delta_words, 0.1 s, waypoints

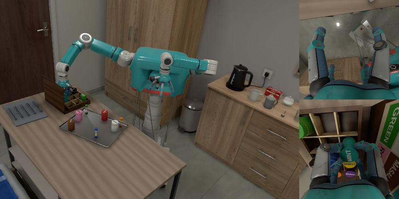R -503 979 1574, 1 100 0, -100 1 -2, 38, tips 0 -26 123, 25 0 123, 0 25 123, -26 0 123. L 165 763 1392, 0 100 0, -99 0 10, 126, tips 0 73 123, 73 0 123, 0 -73 123, -73 0 123. Base. Camera 1071, 6 51 86, 99 -12 0

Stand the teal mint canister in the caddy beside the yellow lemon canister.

R down 26 tipaway 0 close 13t500499500i501500500m500501500r499500500 L right 0 B500500500
